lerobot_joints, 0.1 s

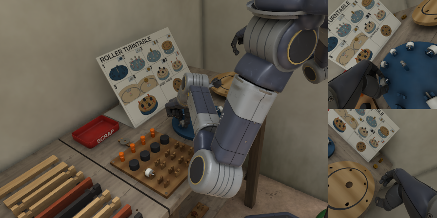R joints 66 27 -37 108 38 -95 -24, 442 -351 952, 0 0 -100, 98 22 0, 40, tips 15 20 124, 24 74 125, 6 74 125, -10 40 66, -21 39 60. L joints 66 30 -102 108 14 -65 26, 434 96 836, 0 0 -100, -94 34 0, 10, tips 15 -28 124, 15 -63 126, 6 -44 67, -10 -41 60, -22 -41 55. Torso joints 614. Base. Camera -106 714 1413, 61 -59 -53, -74 -67 -9
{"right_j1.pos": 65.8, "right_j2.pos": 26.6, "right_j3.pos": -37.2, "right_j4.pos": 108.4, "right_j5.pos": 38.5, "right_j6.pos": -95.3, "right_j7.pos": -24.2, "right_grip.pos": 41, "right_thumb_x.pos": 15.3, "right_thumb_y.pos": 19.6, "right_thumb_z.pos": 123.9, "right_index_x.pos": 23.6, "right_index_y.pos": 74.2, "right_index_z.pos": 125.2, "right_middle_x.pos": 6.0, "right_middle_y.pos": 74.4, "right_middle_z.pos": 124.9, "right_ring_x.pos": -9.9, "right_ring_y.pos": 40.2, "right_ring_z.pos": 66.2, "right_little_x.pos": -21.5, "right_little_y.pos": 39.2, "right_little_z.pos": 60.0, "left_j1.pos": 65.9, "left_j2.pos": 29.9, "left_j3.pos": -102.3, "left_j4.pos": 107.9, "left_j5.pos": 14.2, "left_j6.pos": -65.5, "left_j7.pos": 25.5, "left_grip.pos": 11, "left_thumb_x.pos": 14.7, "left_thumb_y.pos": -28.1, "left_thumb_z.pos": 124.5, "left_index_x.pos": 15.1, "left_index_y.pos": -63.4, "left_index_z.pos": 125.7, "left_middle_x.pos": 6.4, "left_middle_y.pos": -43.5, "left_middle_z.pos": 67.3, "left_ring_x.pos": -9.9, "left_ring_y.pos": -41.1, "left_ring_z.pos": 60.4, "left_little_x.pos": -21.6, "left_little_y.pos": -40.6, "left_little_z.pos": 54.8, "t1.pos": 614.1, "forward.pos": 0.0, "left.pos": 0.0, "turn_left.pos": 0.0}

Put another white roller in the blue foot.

{"right_j1.pos": 65.8, "right_j2.pos": 26.6, "right_j3.pos": -37.2, "right_j4.pos": 108.4, "right_j5.pos": 38.5, "right_j6.pos": -95.3, "right_j7.pos": -24.2, "right_grip.pos": 42, "right_thumb_x.pos": 14.7, "right_thumb_y.pos": 18.9, "right_thumb_z.pos": 123.7, "right_index_x.pos": 24.3, "right_index_y.pos": 74.4, "right_index_z.pos": 125.2, "right_middle_x.pos": 6.0, "right_middle_y.pos": 74.3, "right_middle_z.pos": 124.9, "right_ring_x.pos": -10.0, "right_ring_y.pos": 41.0, "right_ring_z.pos": 66.2, "right_little_x.pos": -21.2, "right_little_y.pos": 39.2, "right_little_z.pos": 60.1, "left_j1.pos": 66.4, "left_j2.pos": 29.9, "left_j3.pos": -102.7, "left_j4.pos": 107.6, "left_j5.pos": 14.1, "left_j6.pos": -65.0, "left_j7.pos": 25.5, "left_grip.pos": 0, "left_thumb_x.pos": 15.0, "left_thumb_y.pos": -32.7, "left_thumb_z.pos": 123.5, "left_index_x.pos": 15.3, "left_index_y.pos": -59.1, "left_index_z.pos": 124.6, "left_middle_x.pos": 6.3, "left_middle_y.pos": -43.5, "left_middle_z.pos": 67.1, "left_ring_x.pos": -10.0, "left_ring_y.pos": -40.8, "left_ring_z.pos": 60.5, "left_little_x.pos": -21.3, "left_little_y.pos": -40.6, "left_little_z.pos": 54.8, "t1.pos": 614.1, "forward.pos": 0.1, "left.pos": 0.0, "turn_left.pos": 0.0}
